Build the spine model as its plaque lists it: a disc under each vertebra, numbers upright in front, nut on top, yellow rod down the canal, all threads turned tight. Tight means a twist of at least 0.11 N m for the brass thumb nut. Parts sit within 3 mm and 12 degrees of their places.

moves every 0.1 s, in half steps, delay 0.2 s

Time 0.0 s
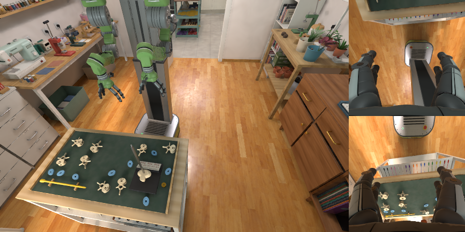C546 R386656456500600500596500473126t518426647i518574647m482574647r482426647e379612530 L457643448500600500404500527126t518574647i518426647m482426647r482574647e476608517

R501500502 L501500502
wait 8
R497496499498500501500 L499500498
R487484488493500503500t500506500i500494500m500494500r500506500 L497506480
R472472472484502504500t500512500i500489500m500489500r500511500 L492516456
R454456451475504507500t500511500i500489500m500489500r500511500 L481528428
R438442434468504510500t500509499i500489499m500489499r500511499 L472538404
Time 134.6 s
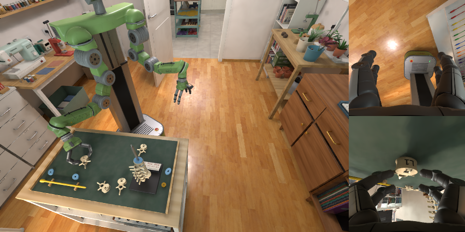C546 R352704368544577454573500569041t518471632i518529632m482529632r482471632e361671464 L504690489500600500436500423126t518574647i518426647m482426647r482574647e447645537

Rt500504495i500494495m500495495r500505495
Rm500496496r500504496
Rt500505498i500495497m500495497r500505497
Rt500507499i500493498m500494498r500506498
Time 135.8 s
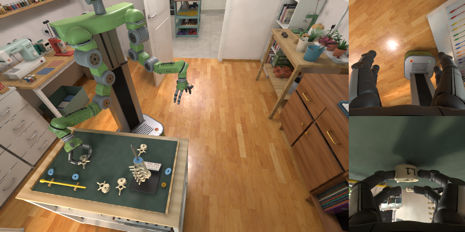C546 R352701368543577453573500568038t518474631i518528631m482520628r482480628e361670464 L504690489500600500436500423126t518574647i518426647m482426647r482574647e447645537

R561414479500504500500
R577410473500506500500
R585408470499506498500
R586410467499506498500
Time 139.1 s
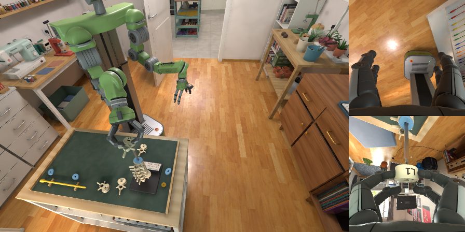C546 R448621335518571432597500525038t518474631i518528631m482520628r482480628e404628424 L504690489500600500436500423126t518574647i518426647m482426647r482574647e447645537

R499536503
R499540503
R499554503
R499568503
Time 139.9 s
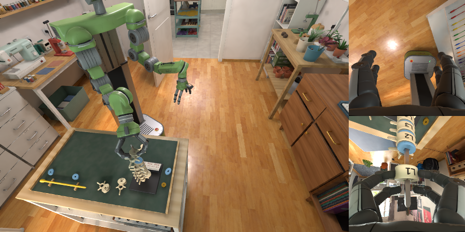C546 R448645335517571432597500525038t518474631i518528631m482520628r482480628e399643431 L504690489500600500436500423126t518574647i518426647m482426647r482574647e447645537

R497524503
hold
R499498503
hold
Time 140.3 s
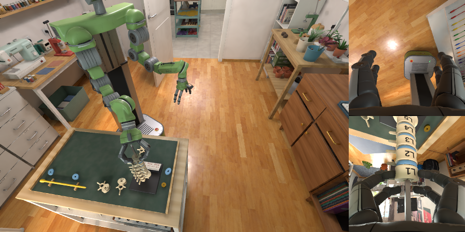C546 R448652335517571432597500525038t518474631i518528631m482520628r482480628e398646432 L504690489500600500436500423126t518574647i518426647m482426647r482574647e447645537

Rt500503499i500494498
R499498503t500501500i500498500
R500500504t500499500i500501500m500501500r500499500
Rt500499500i500501500m500502500r500498500
Rt500498500i500502500m500503500r500497500
Rt500498499i500503499m500503500r500497500
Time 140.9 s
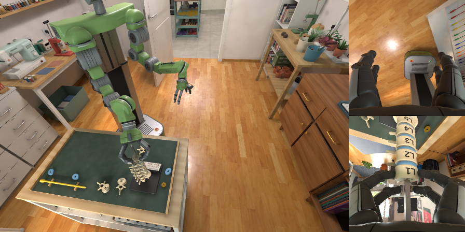C546 R448652336517571432597500525040t518472631i518529631m482520628r482480628e398646433 L504690489500600500436500423126t518574647i518426647m482426647r482574647e447645537

Rt500495501i500506503m500508501r500492501
Rt500496501i500504502m500509503r500491503
Ri500501501m500508503r500492503
R498498505i500499499m500505502r500495502
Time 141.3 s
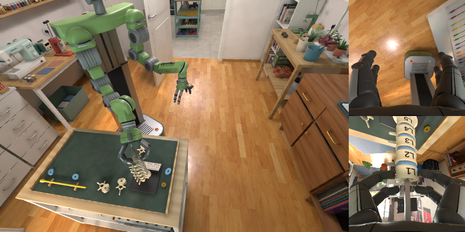C546 R448652336517571432597500525049t518468632i518534633m482527629r482473629e398646433 L504690489500600500436500423126t518574647i518426647m482426647r482574647e447645537

R493496522
R488494543
R485492557
R479494564
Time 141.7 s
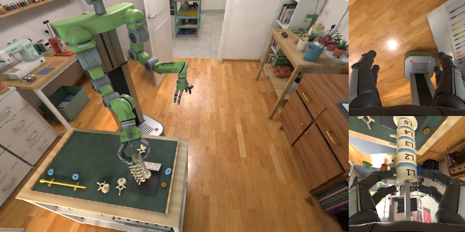C546 R447652340518571432597500525049t518467632i518533632m482532631r482468631e397648436 L504690489500600500436500423126t518574647i518426647m482426647r482574647e447645537

R466504562500496500500
R445514553500490500500
R416528532503484501500
R392538515505480502500e433538532 Le502498499
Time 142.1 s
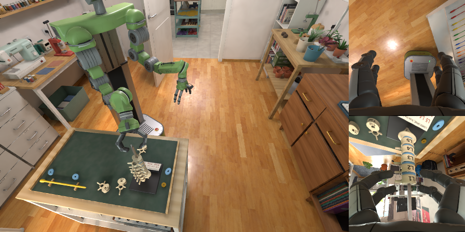C546 R438653354521570432595500530049t518467632i518533632m482532631r482468631e389654445 L504690489500600500436500423126t518574647i518426647m482426647r482574647e447645537

R380540501504478500500
R375540492503476501500
R375534487503478503500
R375532487503480503500
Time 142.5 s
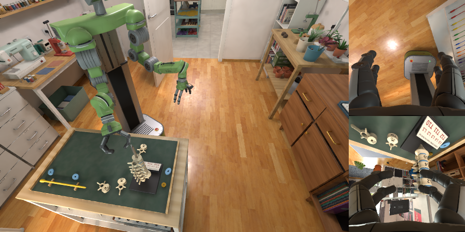C546 R415661354531572438590500544049t518467632i518533632m482532631r482468631e375661452 L504690489500600500436500423126t518574647i518426647m482426647r482574647e447644537

R376530489503482501500
R373532493503482501500
R373532493503482501500
R373532493501484502500
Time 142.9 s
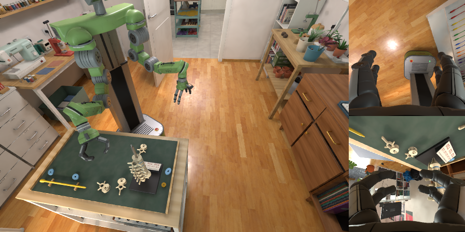C546 R388669352539574445582499558049t518467632i518533632m482532631r482468631e366662452 L504690489500600500436500423126t518574647i518426647m482426647r482574647e447644537

R374530494501486504500
R375532496501486504500
R375534498501486502500
R376538500503486501500
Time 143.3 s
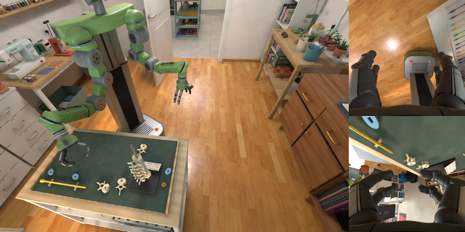C546 R360676350545575451574500567049t518467632i518533632m482532631r482468631e356661447 L504690489500600500436500423126t518574647i518426647m482426647r482574647e447644537

R376540500501488504500
R379542501501488504500
R379548503501488504500
R384552504501490502500
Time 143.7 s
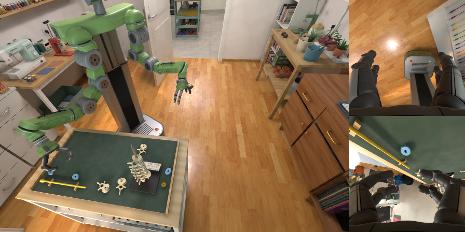C546 R333685350549576457566499575049t518467632i518533632m482532631r482468631e343657439 L504690489500600500436500423126t518574647i518426647m482426647r482574647e447644537

R396558503501492502500
R415560502501494504500
R448554503
R479542501500500504500
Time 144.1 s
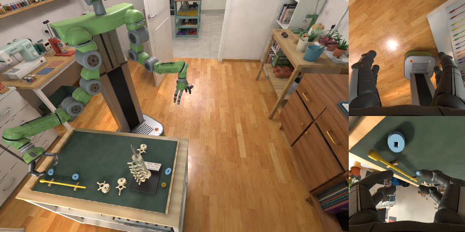C546 R309700350553576462560499580049t518467632i518533632m482532631r482468631e329651432 L504690489500600500436500423126t518574647i518426647m482426647r482574647e447644537

R496522501
hold
hold
R501500502
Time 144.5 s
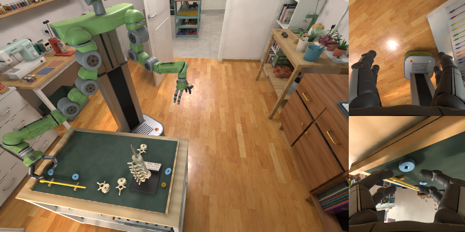C546 R307704350552577462560500580049t518467632i518533632m482532631r482468631e327651431 L504690489500600500436500423126t518574647i518426647m482426647r482574647e447644537

hold
hold
hold
R501508502t500506499i500495499m500495500r500505500
R501520502t500512499i500489499m500489500r500511500
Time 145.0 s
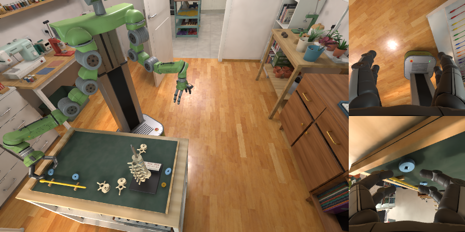C546 R307704350551577462560500580049t518467632i518533632m482532631r482468631e327651431 L504690489500600500436500423126t518574647i518426647m482426647r482574647e447644537

R501520502i500489499r500511500
R501510502t500505499i500493499
R501506504t500502500i500494500m500494500r500506500
hold
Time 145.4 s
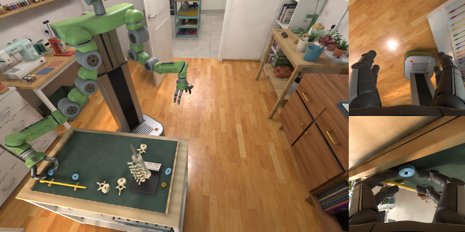C546 R307707350551577462560500580031t518478631i518525631m482523631r482478631e327652431 L504690489500600500436500423126t518574647i518426647m482426647r482574647e447644537

Rt500501500i500495500
Rt500498499i500497499m500498499r500502499
Rt500500498i500494497m500496497r500504497
Ri500494498
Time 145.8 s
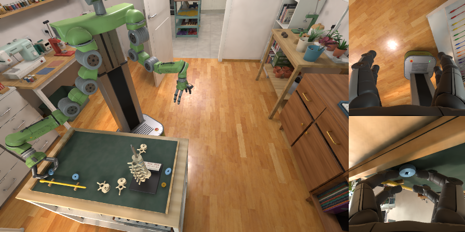C546 R308707350551577462560500580030t518478631i518524631m482518631r482482631e327652431 L504690489500600500436500423126t518574647i518426647m482426647r482574647e447644537

Rt500503499i500493498m500495498r500505498
Ri500495500
Rt500503500i500494500
Rm500498500r500502500
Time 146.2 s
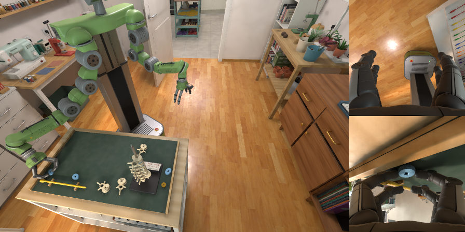C546 R308708350551577462560500580028t518478629i518522629m482514628r482486628e327652431 L504690489500600500436500423126t518574647i518426647m482426647r482574647e447644537

R499502503
R501488502
R505468502
R527444498500498500500i500495499m500501501r500499501
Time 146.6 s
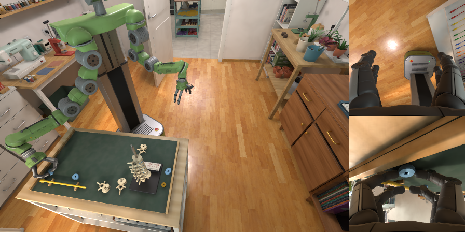C546 R308706350551577462560500580027t518478630i518522631m482512628r482489628e327652431 L504690488500600500436500423126t518574647i518426647m482426647r482574647e447644537

R554428495
R580422491499496498500i500496498
R597420491499494498500t500502500m500502501r500499501
R605422490499492498500i500497499r500498501
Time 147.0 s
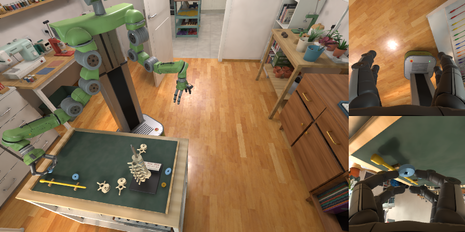C546 R318693349551577462559500581027t518478630i518522631m482512629r482488629e334652433 L504690489500600500436500423126t518574647i518426647m482426647r482574647e447644537

R609422489499492498500t500501500m500502501
R609424489499492498500i500498499
R610424490501492497500i500498499
R610422492501490497500
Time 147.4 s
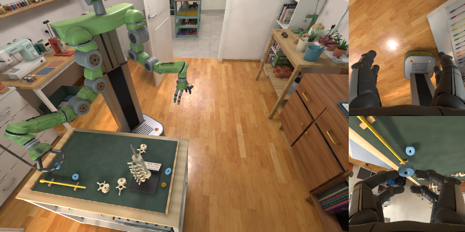C546 R342677346553577465555501583028t518477631i518522631m482514630r482486630e344651433 L504690489500600500436500423126t518574647i518426647m482426647r482574647e447644537

R610422492499490498500t500502499i500497499
R609422493499490498500t500503499i500496499m500499500
R609422493501490497500r500501500e536472471 Le500498500
R607422494500488500500t500503498m500499499
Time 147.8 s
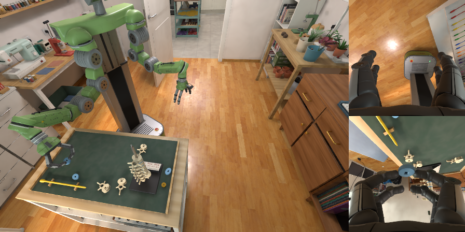C546 R366660344555577468550500587028t518478631i518522631m482514630r482486630e352645430 L504690489500600500436500423126t518574647i518426647m482426647r482574647e447644537

R607422494500488500500
R609420493499488498500
R607422496499488498500t500502499
R608422497499486498500
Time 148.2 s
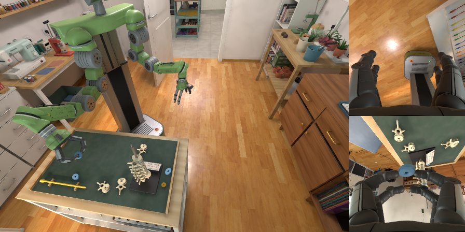C546 R390644342558577474542500591027t518478630i518522631m482513629r482487630e361637423 L504690489500600500436500423126t518574647i518426647m482426647r482574647e447644537

R608424497499484498500
R608426497499482498500
R610432497500482500500
R615438499500480500500
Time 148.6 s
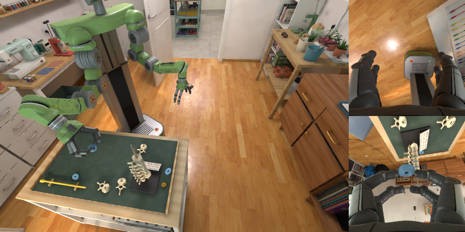C546 R414627341561577481531499595027t518478630i518522631m482513629r482487630e371624415 L504690489500600500436500423126t518574647i518426647m482426647r482574647e447644537

R617448498497476499500
R615468499497472499500
R607488500499472498500
R581500499499478498500
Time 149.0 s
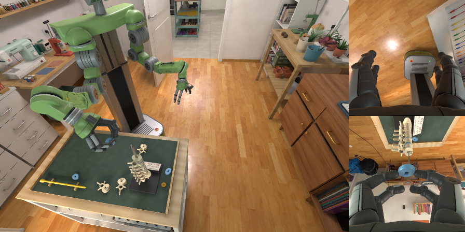C546 R440617340563577493512499599027t518478630i518522631m482513629r482487630e384611407 L504690489500600500436500423126t518574647i518426647m482426647r482574647e446644537

R551506500497484499500
R522506502t500502500m500501501
hold
R496498501
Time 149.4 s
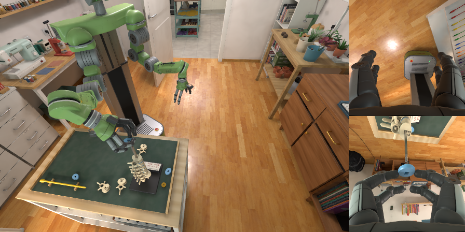C546 R453618340564577501500499600028t518478631i518522631m482513629r482487630e391606404 L504690489500600500436500423126t518574647i518426647m482426647r482574647e446644537

R496498501499500498500r500499500
Rt500502499i500497499
Rm500501500
Rr500499500
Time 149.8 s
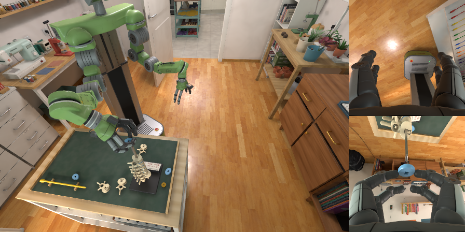C546 R453618340564577501500499600028t518478631i518521631m482514630r482487630e391607404 L504690489500600500436500423126t518574647i518426647m482426647r482574647e446644537

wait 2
Rm500499500r500501500
R500500504t500503498i500496498m500498499
R500510504r500502499
R500520506498498501500t500503499
R500526506
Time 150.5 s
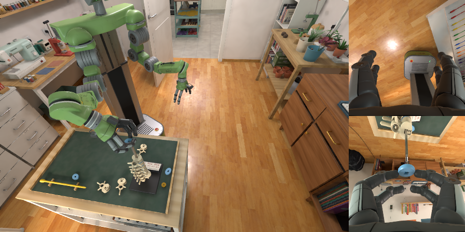C546 R453619340564577500500499600027t518478631i518521631m482513629r482487630e390608404 L504690489500600500436500423126t518574647i518426647m482426647r482574647e446644537

R500528504
R499530503
R499534503
R500540504r500499501
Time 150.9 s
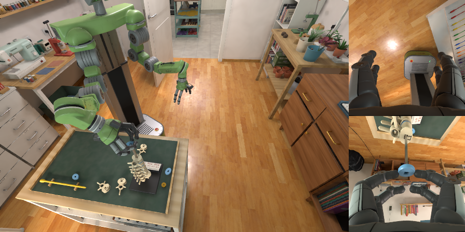C546 R453626340564577501499500600027t518478631i518521631m482513629r482488629e390613405 L504690489500600500436500423126t518574647i518426647m482426647r482574647e446644537

R500550504t500502499m500501501
R500560504
R499566503i500497499
R499560503
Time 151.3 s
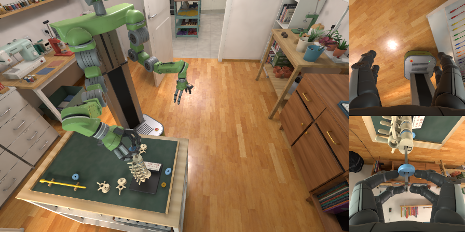C546 R453637340564577501499500600027t518478631i518521631m482513630r482487630e390621407 L504690489500600500436500423126t518574647i518426647m482426647r482574647e446644537

R499544503m500501500r500499500
R500522504t500502499i500498499
hold
Ri500497499
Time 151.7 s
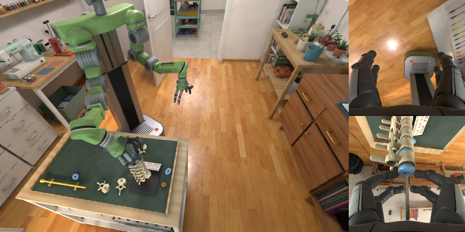C546 R453647340564577501499500600028t518478631i518521631m482514630r482486630e389627408 L504690489500600500436500423126t518574647i518426647m482426647r482574647e446644537

Rt500503499i500496499m500499500r500501500
Rm500498499r500502499
hold
hold
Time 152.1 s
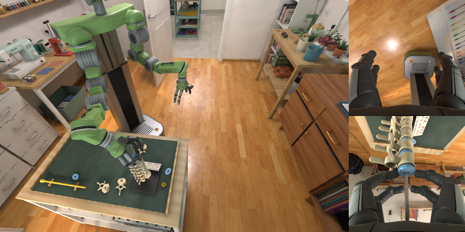C546 R453647340564577501499500600027t518478631i518521631m482513630r482487630e389627408 L504690489500600500436500423126t518574647i518426647m482426647r482574647e446644537

R500496504
Rm500501501r500499501
Rt500502499i500497499
hold
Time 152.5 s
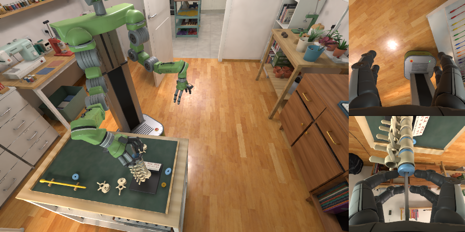C546 R453647341564577501499500600027t518478631i518521631m482513629r482488629e389627408 L504690489500600500436500423126t518574647i518426647m482426647r482574647e446644537

Ri500498499m500501500r500499500
Rt500501500i500499500
R500500504t500501500i500499500m500499500r500501500
Rt500499500i500501500m500501500r500499500
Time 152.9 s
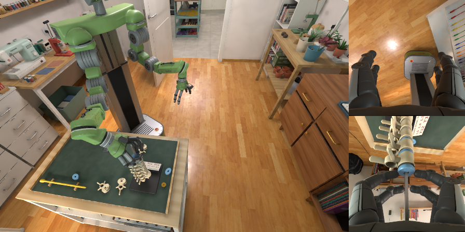C546 R453647341564577501499500600028t518477631i518521631m482514630r482486630e389627408 L504690489500600500436500423126t518574647i518426647m482426647r482574647e446644537

Rt500498500i500502500m500502500r500498500
R501498502t500498500i500503500m500503500r500497500
Rt500497500i500503500m500503500r500497500
Rt500495499i500506499m500511500r500489500
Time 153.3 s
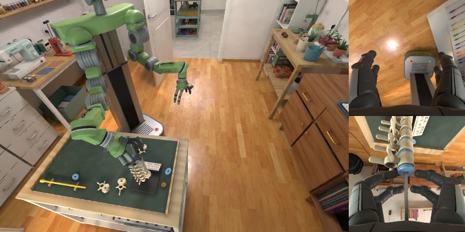C546 R453647340564577501499500600032t518475632i518524631m482516630r482485630e389627408 L504690489500600500436500423126t518574647i518426647m482426647r482574647e446644537

Rt500498499i500504499
Ri500502500m500509501r500491501
R486496503t500495501i500506502m500510502r500489502
R467494504t500493504i500508505m500510505r500489505
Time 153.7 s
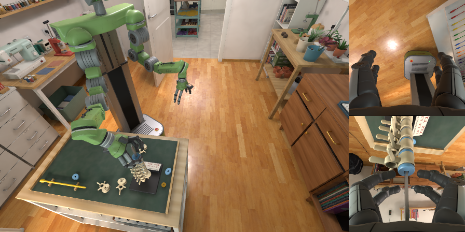C546 R453647340564577501499500600039t518472631i518528630m482525630r482475630e389627408 L504690489500600500436500423126t518574647i518426647m482426647r482574647e446644537

R448494503
R437494503m500505503
R430502501500508500500
R423516499500520500500
